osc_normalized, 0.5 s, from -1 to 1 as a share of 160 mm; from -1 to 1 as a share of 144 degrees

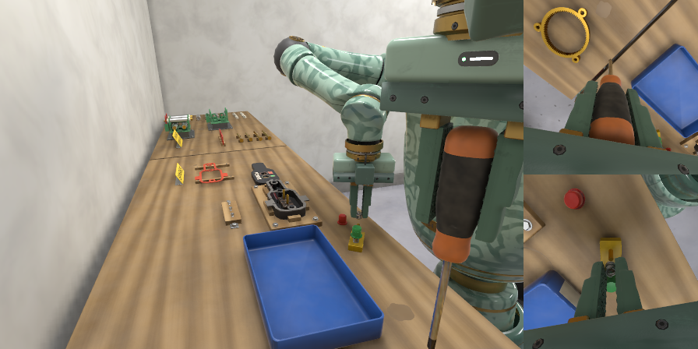R 324 -10 71, -1 0 -100, -93 37 1, 11. L 445 338 263, -1 0 -100, 53 -85 0, 29. Base. Camera 620 504 375, -17 -92 -35, -98 20 -5

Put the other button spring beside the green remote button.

[0.000, -0.002, -0.081, 0.000, 0.000, 0.000, 0.86, 0.000, 0.000, 0.000, 0.000, 0.000, 0.000, 1.00, 0.000, 0.000, 0.000]
